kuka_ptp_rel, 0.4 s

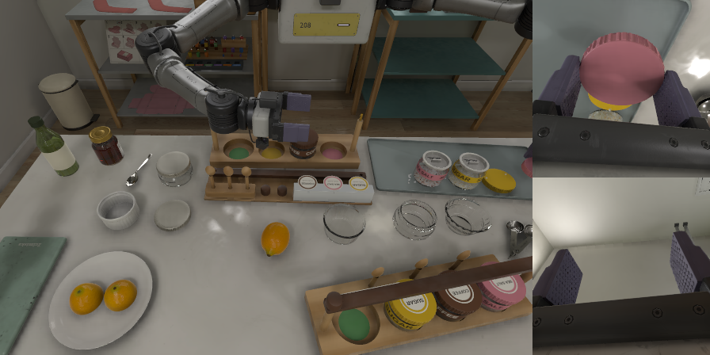R joints 74 45 -79 89 -10 40 -91, 594 -107 248, 11 99 0, -99 11 0, 94. L joints 93 61 -109 72 97 -75 97, 562 525 72, 0 0 -100, 100 -5 0, 78. Torso joints 386. Base. Camera 1133 -179 646, -68 -1 -74, -1 100 -1

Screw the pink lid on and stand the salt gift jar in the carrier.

R: PTP_REL {A1 0.47, A2 0.06, A3 -0.06, A4 0.14, A5 -0.01, A6 -0.09, A7 0.45}
L: PTP_REL {A1 8.70, A2 2.39, A3 -1.77, A4 16.43, A5 -0.62, A6 -4.65, A7 13.61}
L: GRIP(67.5)
SET_torso({t1 -4.2})
